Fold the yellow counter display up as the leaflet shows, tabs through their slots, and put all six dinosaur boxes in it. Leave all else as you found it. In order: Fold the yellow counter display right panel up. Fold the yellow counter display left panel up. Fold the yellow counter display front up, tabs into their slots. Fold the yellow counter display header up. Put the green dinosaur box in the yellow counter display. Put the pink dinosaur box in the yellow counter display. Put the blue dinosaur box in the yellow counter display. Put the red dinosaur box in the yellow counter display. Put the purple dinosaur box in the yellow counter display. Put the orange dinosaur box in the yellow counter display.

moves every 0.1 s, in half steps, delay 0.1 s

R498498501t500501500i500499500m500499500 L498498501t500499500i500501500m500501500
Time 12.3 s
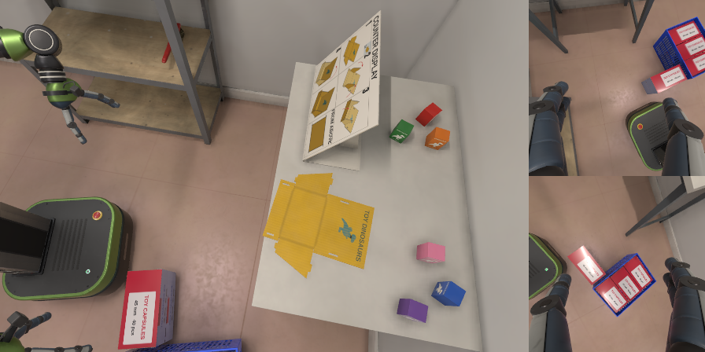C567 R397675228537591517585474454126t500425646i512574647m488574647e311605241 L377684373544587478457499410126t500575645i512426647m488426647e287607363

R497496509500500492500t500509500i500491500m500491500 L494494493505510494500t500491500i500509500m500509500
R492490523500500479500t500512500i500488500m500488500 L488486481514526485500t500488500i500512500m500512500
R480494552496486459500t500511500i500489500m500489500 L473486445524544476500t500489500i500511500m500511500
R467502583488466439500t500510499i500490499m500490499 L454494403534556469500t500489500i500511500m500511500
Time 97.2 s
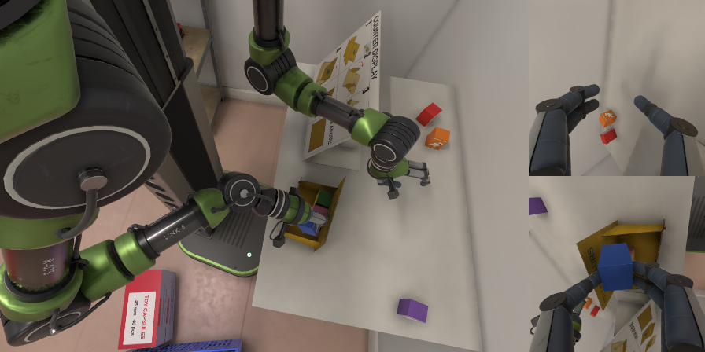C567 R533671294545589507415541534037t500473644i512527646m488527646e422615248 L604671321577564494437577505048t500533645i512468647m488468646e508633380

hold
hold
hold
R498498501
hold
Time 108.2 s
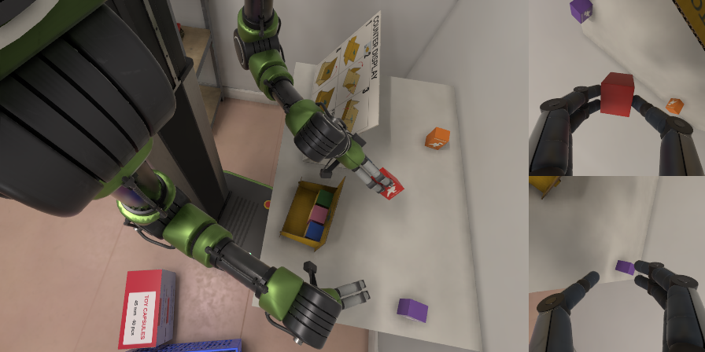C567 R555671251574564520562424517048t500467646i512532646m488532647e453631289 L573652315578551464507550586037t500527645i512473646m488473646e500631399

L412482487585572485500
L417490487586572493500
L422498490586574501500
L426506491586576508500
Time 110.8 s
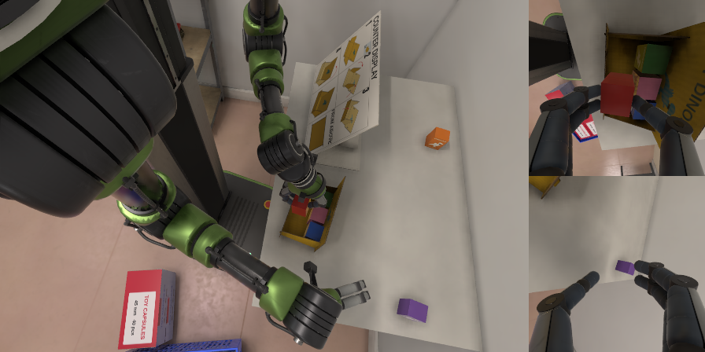C567 R555671251574564520562424517048t500467646i512532646m488532647e453631289 L532682309503600497593496464037t500527645i512473646m488473646e503631402

L497548503
L498536501
L498524501
L498514501
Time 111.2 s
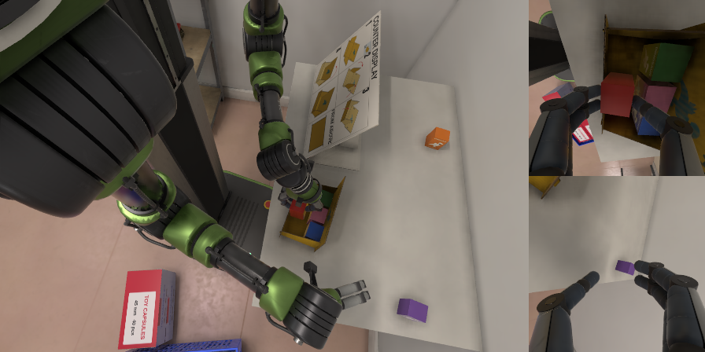C567 R555671251574564520562424517048t500467646i512532646m488532647e453631289 L532691309503600497593496464037t500527645i512473646m488473646e503631402

hold
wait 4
L501500502
L501502504
hold
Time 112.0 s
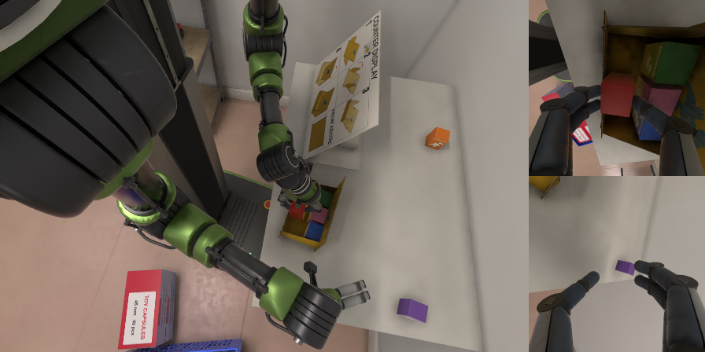C567 R555671251574564520562424517048t500467646i512532646m488532647e453631289 L532693309503600497593496464037t500527645i512473646m488473646e503631402

hold
hold
hold
R514490498488490510500 Lt500495499i500504499m500504499
R534486494475478520500 Lt500501500i500501500m500501500
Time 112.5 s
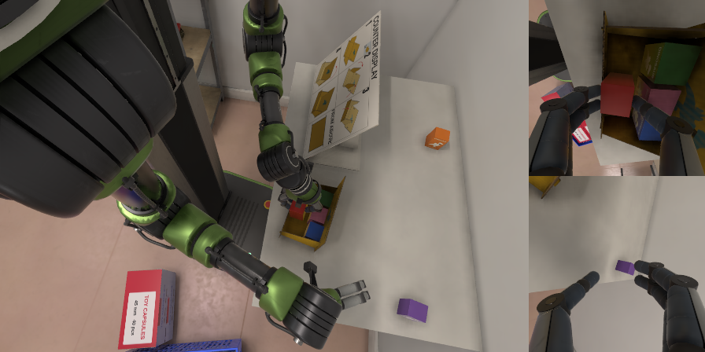C567 R555671251574564520562424517048t500467646i512532646m488532647e453631289 L532693309503600497593496464037t500527645i512473646m488473646e503631402

R581496484462462532500 Lt500502500i500498500m500498500
R627516476456450540500 Lt500502500i500497500m500497500
R658530469456442547500 Lt500503500i500496500m500496500
R666534469456436549500 L500498500
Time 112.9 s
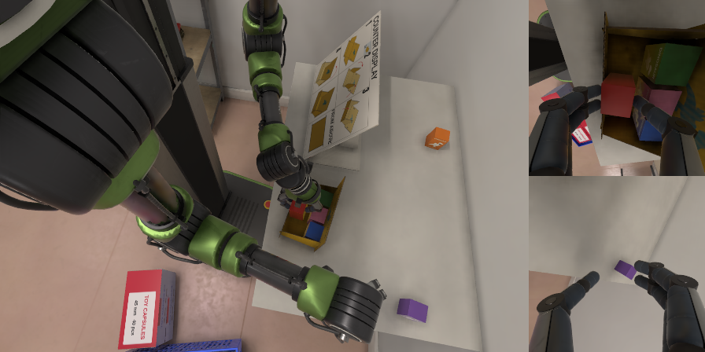C567 R566672248558579519567440543048t500467646i512532646m488532647e468633279 L532693309504600497593496464041t500530645i512471646m488471646e503631402

R656534472464438546500 L498492501
R643534476471442542500 L494486502
R619536479476446539500 L491476505
R587538484481450535500 L491458505
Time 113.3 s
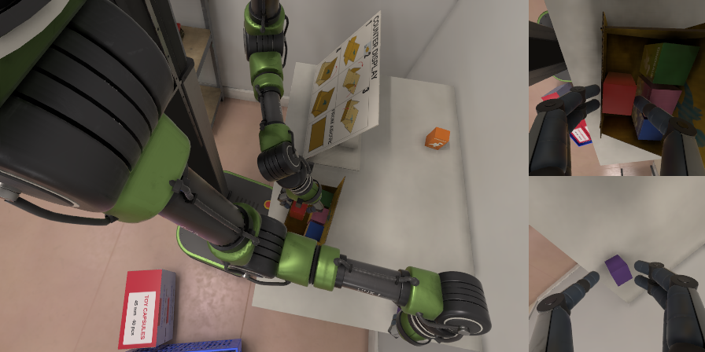C567 R596680242523596515555474579048t500467646i512532646m488532647e512621269 L532692309503600497593496464046t500532645i512469646m488469646e503631403

R552532491488460529500 L495440506496486493500t500501500
R524520497493476517500 L506428505484456482500i500499500m500499500
L521420506470428471500
L538412509456414465500t500501500
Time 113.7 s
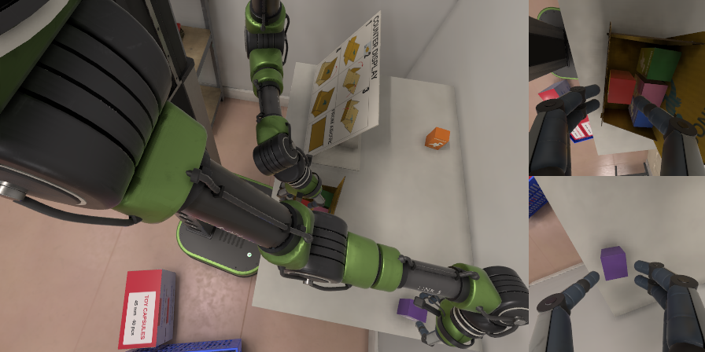C567 R605685241504599512539488591048t500467646i512532646m488532647e526612267 L532682310510599493597489478047t500533645i512468646m488468646e505631404

L552410512445412464500
L560414513438414467500
L565420514433416470500
L567426515427418474500
